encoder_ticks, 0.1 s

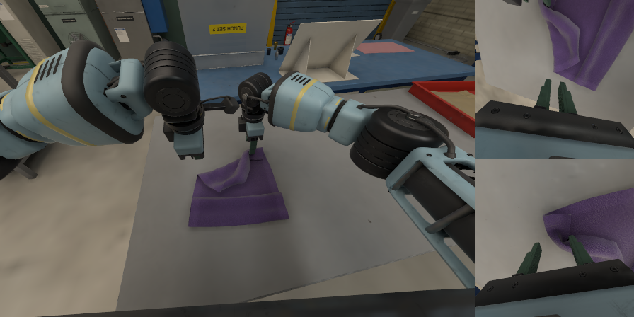R joints 114 9 -89 56 -97 85 -48, 647 -74 56, 6 0 -100, -99 -9 -6, 55. L joints 119 26 -78 110 76 -100 -4, 503 78 177, 30 3 -95, -95 -8 -30, 16. Torso joints 377. Base. Head -3 48. Camera 204 -4 477, 67 -3 -74, -5 -100 0
3347,2152,1039,2680,946,3019,1499,55,3406,2339,1157,3297,2916,905,2002,16,377,0,0,2048,2014,2595

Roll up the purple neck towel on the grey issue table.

3371,2162,1048,2702,958,3046,1509,55,3406,2339,1156,3297,2916,905,2003,16,377,0,0,2048,2014,2595
